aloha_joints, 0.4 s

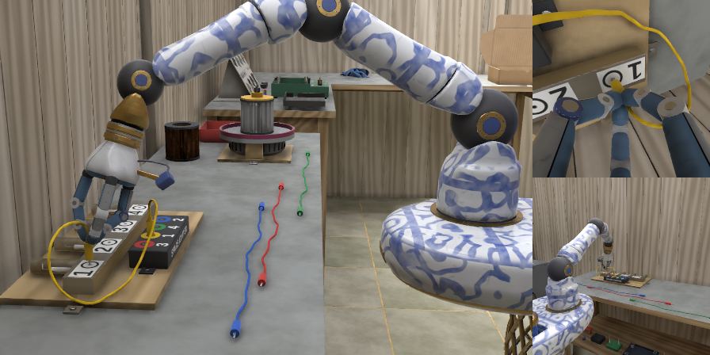R joints 0 52 24 67 -5 43 -36, 698 207 89, 27 32 -91, 58 70 42, 0, tips 0 -7 145, 8 3 146, -8 3 146. Torso joints 534. Base. Camera 353 1152 441, 7 -96 -26, -100 -8 0
[0.007, 0.910, 0.415, 1.175, -0.084, 0.754, -0.621, 0.00, 0.000, -0.007, 0.145, 0.008, 0.003, 0.146, -0.008, 0.003, 0.146, 0.534, 0.000, 0.000, 0.000]

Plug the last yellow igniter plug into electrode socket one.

[-0.108, 0.999, 0.333, 0.943, -0.145, 0.998, -0.552, 0.00, 0.000, -0.004, 0.143, -0.001, 0.000, 0.141, 0.001, 0.000, 0.141, 0.534, 0.000, 0.000, 0.000]
